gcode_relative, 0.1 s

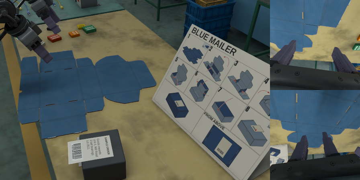R 558 -63 1021, 40 21 -89, -46 89 0, 39. L 592 172 1027, 46 2 -89, -3 100 0, 94. Base. Camera 691 -920 1489, 16 78 -60, 98 -20 0

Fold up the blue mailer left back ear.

T1 G91 G1 X0.2 Y0.0 Z-11.8
T2 G91 G1 X-0.2 Y0.0 Z-11.8
